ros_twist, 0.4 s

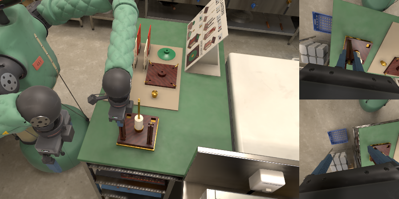R 481 -563 275, 0 0 -100, 0 100 0, 110. L 613 -388 168, 0 0 -100, 8 100 0, 20. Base. Camera 718 -836 896, -1 61 -80, 100 7 4

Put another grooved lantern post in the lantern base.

right_twist: {linear: {x: 0.000, y: 0.000, z: 0.000}, angular: {x: 0.00, y: 0.00, z: 0.00}}
right_gripper: {position: 0.110}
left_twist: {linear: {x: -0.004, y: -0.001, z: -0.006}, angular: {x: 0.00, y: 0.00, z: 0.00}}
left_gripper: {position: 0.000}
cmd_vel: {linear: {x: 0.000, y: 0.000}, angular: {z: 0.000}}
